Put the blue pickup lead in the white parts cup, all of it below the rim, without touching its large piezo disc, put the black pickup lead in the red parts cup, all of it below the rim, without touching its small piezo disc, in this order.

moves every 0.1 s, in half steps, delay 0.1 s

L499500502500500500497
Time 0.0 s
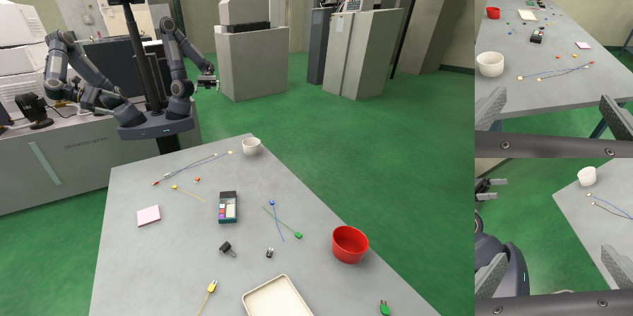C532 R350575503586545525510533406110e282509553 L445587568502533406401491494110e396507623

L499502493503502499500
R499498502 L499508479504506497490
R499498502 L497516459509510495500
L497526437512516493489
L493534415518522491500
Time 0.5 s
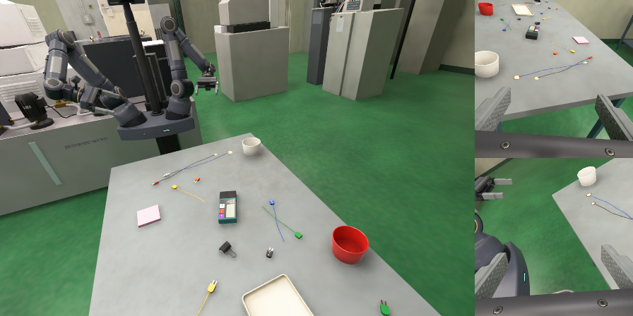C532 R350574503586545525510533406110e282509553 L445589561498537407400493499093e397506623

L494540400520526490489
L493546388524528487500
L493548384524530487490
L493544388524528487500
L495542394523526489489
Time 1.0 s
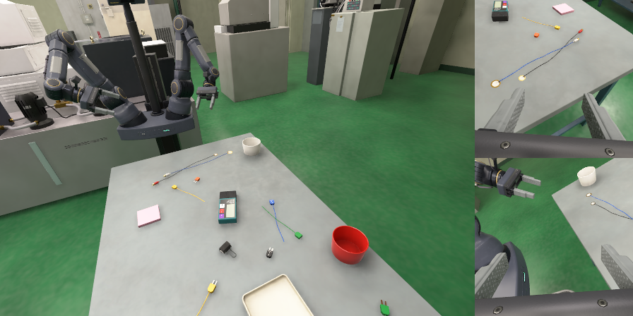C532 R350574503586545525510533406110e282509553 L443601534480556419403501524067e419506617

L493542393521526488500
L493542393521528488489
L493544388524530487500
L494544385525530485489
L496544386524530487500
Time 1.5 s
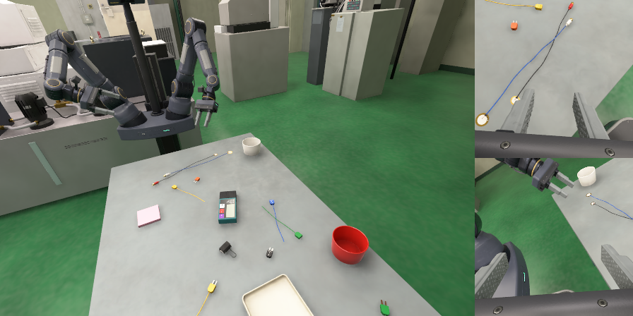C532 R350575503586545525510533406110e282509553 L441613505469574440413504549039e440510592

L496544386524530487493
L497540399521526488500
L498534415519522489497
L499526436513518491500
L499518455510512493500
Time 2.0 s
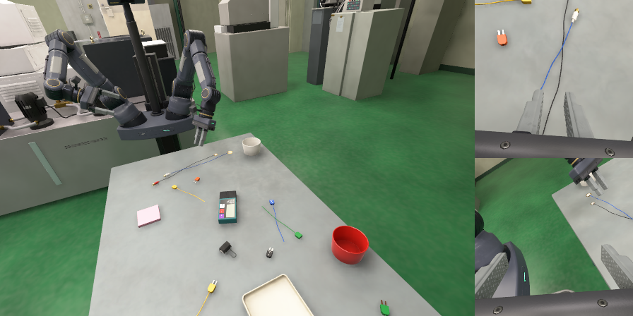C532 R350575503586545525510533406110e282509554 L440623478466587464428500569024e442521559

L500508476504506495500
L500502491
hold
L499498502500500500500
hold
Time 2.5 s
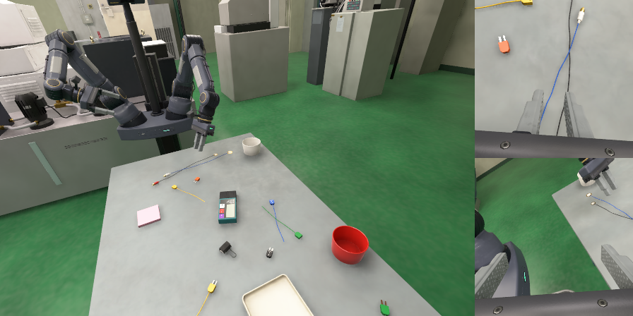C532 R350574503586545525510533406110e282509554 L440625474467589468431500572024e440525552

hold
L497506501504500497500
L495520497509500491495
L488540492517500482500
L483558490526500472494
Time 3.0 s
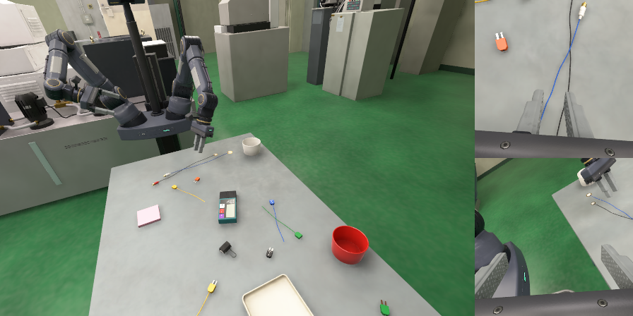C532 R350574503586545525510533406110e282509554 L440628473471591472431500572024e438526549

L483560490523502473500
L489554495516500481500
L496538498509500491500
L499524502
L499512502
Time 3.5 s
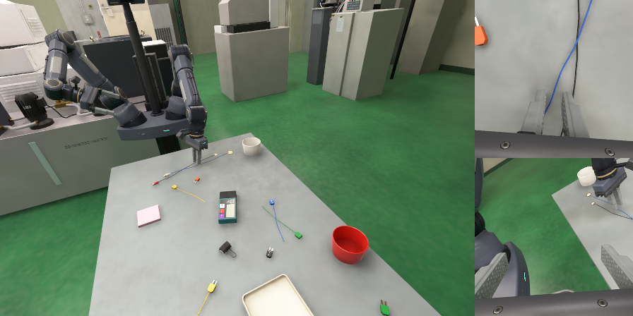C532 R350575503586545525510533406110e282509554 L437642471486598487431500573018e427533536

hold
hold
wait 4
L500498504
hold
L499498502
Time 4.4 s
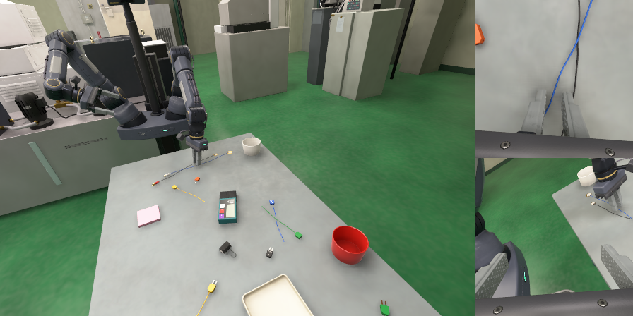C532 R350575503586545525510533406110e282509554 L437643471486598487431500573018e427534535

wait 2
L500504500
L500508500
L500510500
L500506500
L499506502
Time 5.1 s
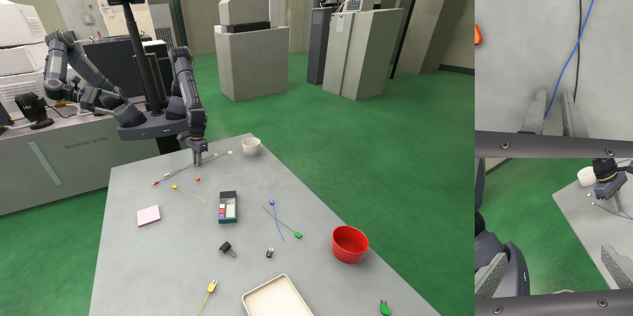C532 R350575503586545525510533406110e282509554 L437644471486598487431500573018e427535535

L499498502
hold
hold
hold
hold
hold
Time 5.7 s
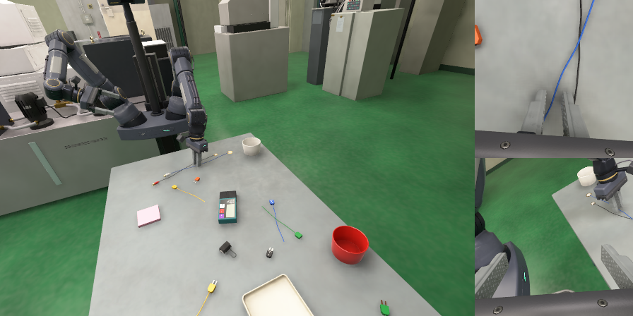C532 R350575503586545525510533406110e282509554 L436644471486598487431500573018e427535535

L499500502
L501502503500498500482
L501504503
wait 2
L498504504
hold
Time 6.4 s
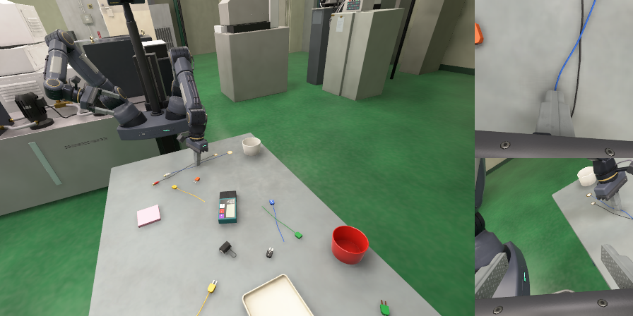C532 R350575503586545525510533406110e282509554 L437644471486598487431500572000e427535535

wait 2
L499500502
L499494502
L499484502
L497472501499500497500
L496460500
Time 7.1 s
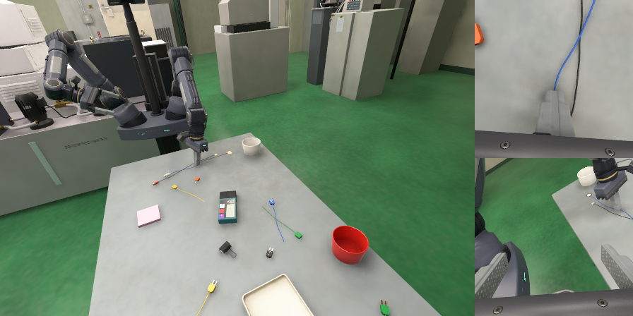C532 R350575503586545525510533406110e282509554 L437643471486598487431500572000e426534535

L494450499497498496500
L491438496496494494500
L486426493497492492500
L481414489495490491500
L479410488494490489500
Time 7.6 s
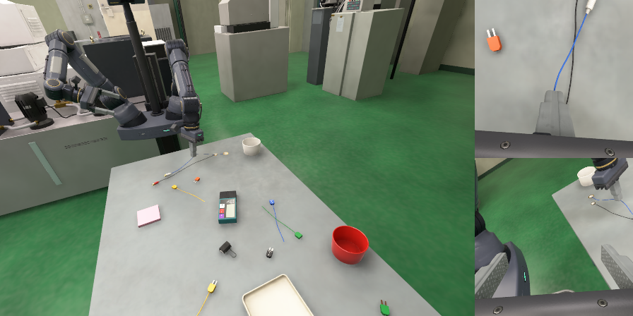C532 R350574503586545525510533406110e282509554 L434629469491598484428505569000e421526541

L478408485493488488500
L476410485493488488500
L484412488493486488500
L490414493493484486500
L509418500493480488500
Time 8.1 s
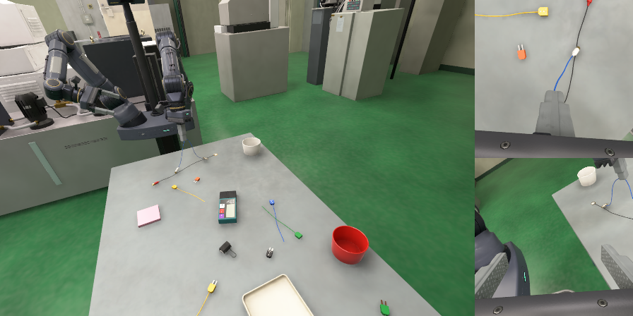C532 R350575503586545525510533406110e282509554 L429606465504597478422517561000e410518549

L527426508492478489500
L551438517490476493500
L568446525491474496500
L589458535490472498500
L602468541490470498500
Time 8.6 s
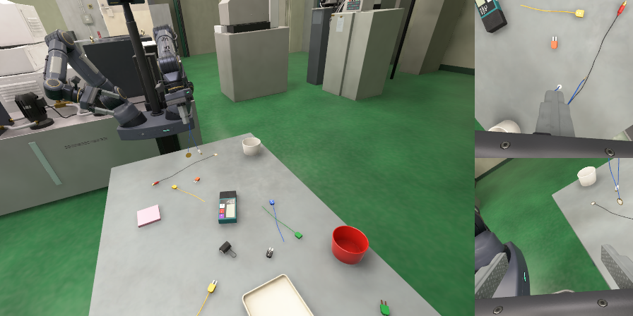C532 R350575503586545525510533406110e282509554 L438587468517595472413527541000e408512557

L608476544489470499500
L608480542490470502500
L613484546490470502500
L618486549488468501500
L615490547488468503500
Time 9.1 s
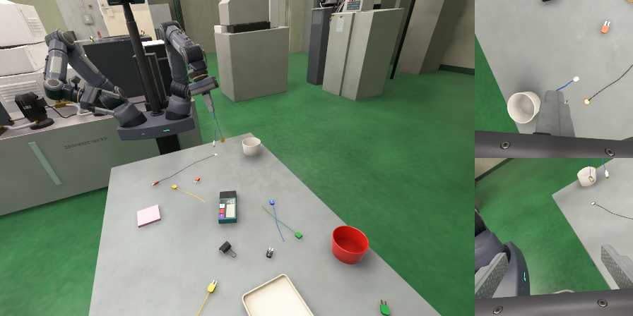C532 R350575503586545525510533406110e282509554 L466581478524592469405529514000e416510564

L611494545489468504500
L602496541490472502500
L585496535490478502500
L566496529492482503500
L554498525495484502500
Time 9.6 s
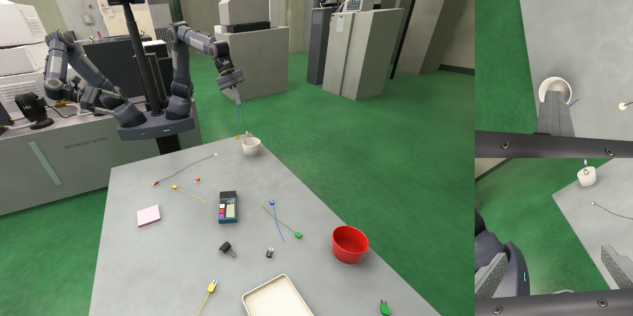C532 R350575503586545525510533406110e282509554 L494580489530590468405526486000e425512565

L536500517496490500500
L524498511496494500500
L511498505
L503498504
hold
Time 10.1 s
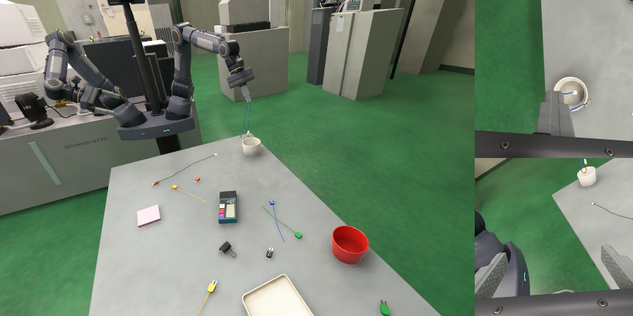C532 R350574503586545525510533406110e282509554 L503580492531589467406524477000e428513564

hold
hold
hold
hold
hold
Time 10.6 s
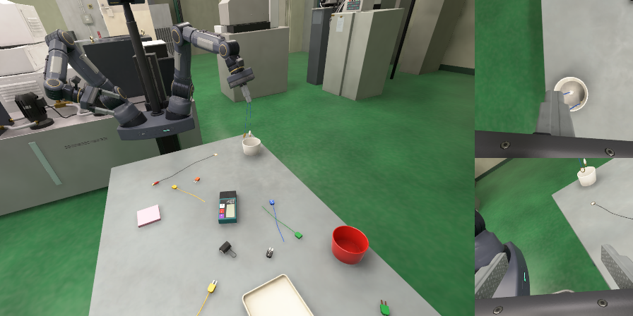C532 R350575503586545525510533406110e282509554 L503580493531589467406524477000e428513564

hold
hold
hold
hold
hold
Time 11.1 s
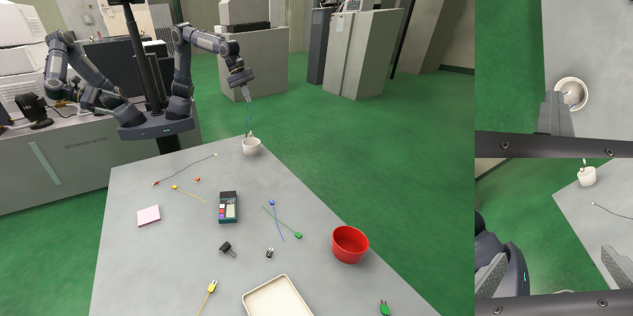C532 R350575503586545525510533406110e282509554 L503580493531589467406524477000e428513564

hold
hold
hold
hold
hold
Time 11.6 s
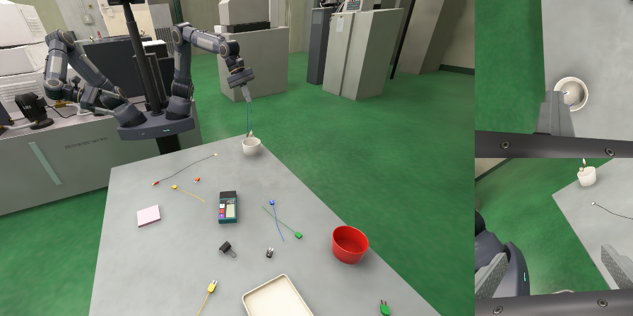C532 R350575503586545525510533406110e282509554 L503580493531589467406524477000e428513564

hold
hold
hold
hold
L499498502
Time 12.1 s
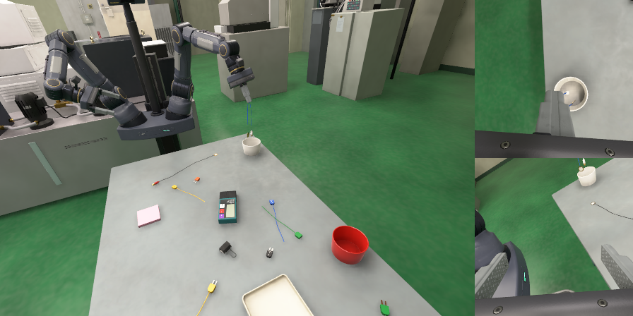C532 R350575503586545525510533406110e282509554 L503580493531589467406524477000e428513564

L502498501
L504498500
L504498500
L504498500
L505498498
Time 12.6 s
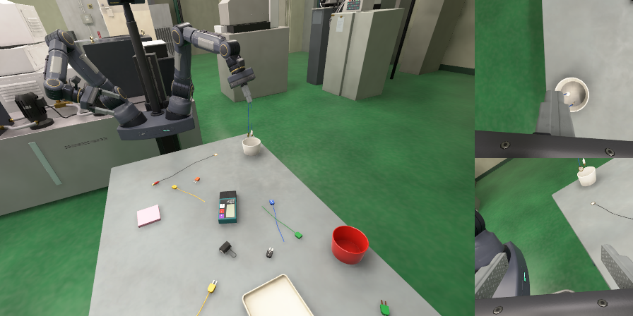C532 R350575503586545525510533406110e282509554 L504580492531589467406524477000e429513564

L505498498
L504502500
L504512500504500502500
L504524500505498504500
L502540501507498508500
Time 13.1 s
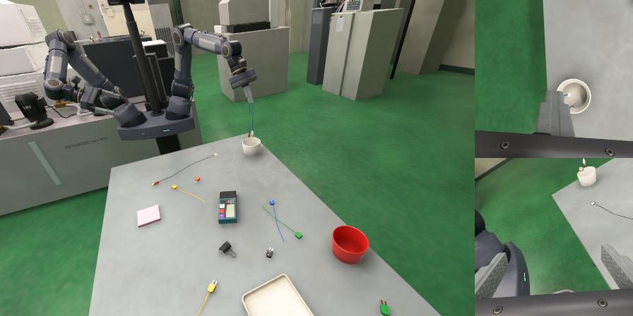C532 R350574503586545525510533406110e282509554 L506581492531590468406524477000e430515562

L500554504509500509500
L497562505509502509500
L497566507509502509500
L495568511513510506500
L493568510514522502500
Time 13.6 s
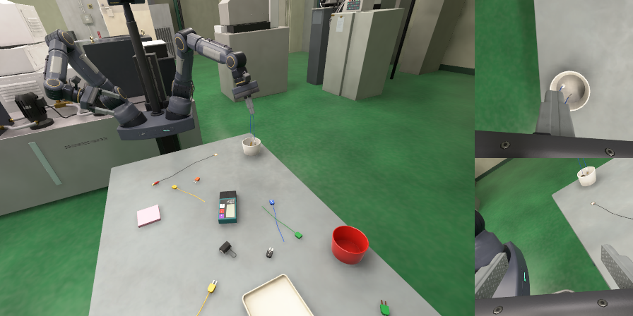C532 R350575503586545525510533406110e282509554 L506595492524594475404519479000e433520555

L490562507514538498500
L491556505515554496500
L492546503519568493500
L495538502519574489500
L495532502517578488500
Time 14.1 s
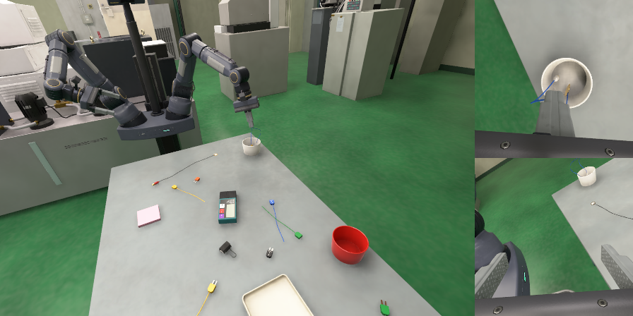C532 R350575503586545525510533406110e282509554 L504611493517597481404521520000e439525551

L494526504516578490500
L493524506516580490500
L494524504514584489500
L496522505514584489500
L498522504515586487500
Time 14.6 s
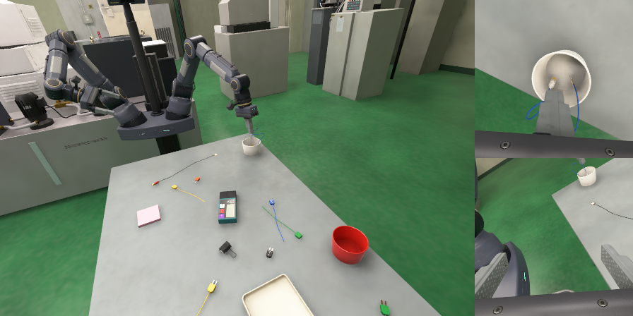C532 R350575503586545525510533406110e282509554 L503619493515598484445522580000e444527552

L498520504514582489500
L496518503513580491500
L499518502513582491500
L499520502513586491500
L499520502513586491500
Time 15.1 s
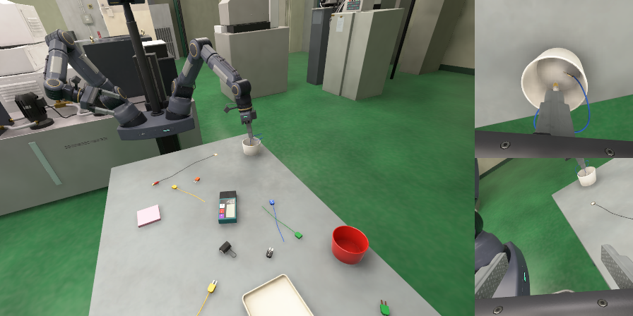C532 R350574503586545525510533406110e282509554 L503625494513598486517512598000e450530554

L499516502511584490500
L497516501511584490500
L497516501511584492500
L499516502511586492500
L499516502511584492500
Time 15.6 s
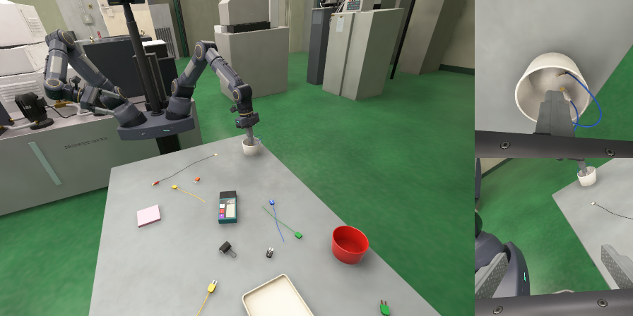C532 R350575503586545525510533406110e282509554 L503630494511599488581498558000e455533556

L499514502511578492500
L499512502510570493500
L498508504506554496500
L498506504504538497500
L499502502502518496500
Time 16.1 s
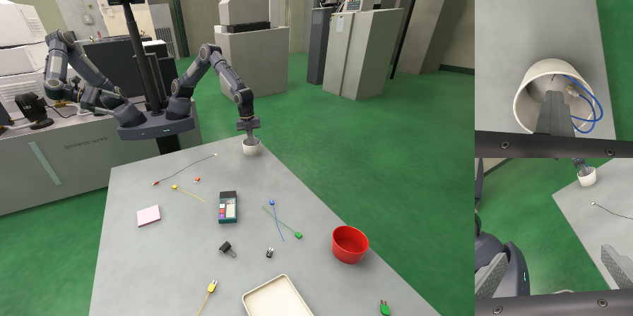C532 R350575503586545525510533406110e282509554 L503634494509599490599490495000e460537557

L497500501501506498500
hold
hold
L499498502
L499498502500502500500
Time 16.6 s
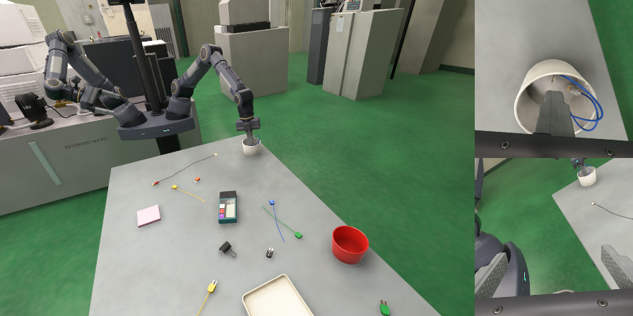C532 R350575503586545525510533406110e282509554 L503635494509599490598489486000e460537557

L499500497502516501500
L496500494502534501500
L494502489501556503500
L493502488503570504500
L495506487504578502500
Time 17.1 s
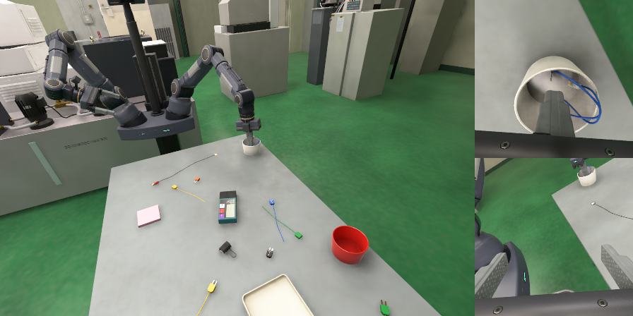C532 R350575503586545525510533406110e282509554 L502635492506599489593491464000e462539558

L494508489504580502500
L496514494501584498500
L498520499499584493500
L497520501500582491500
L497514501499578493500
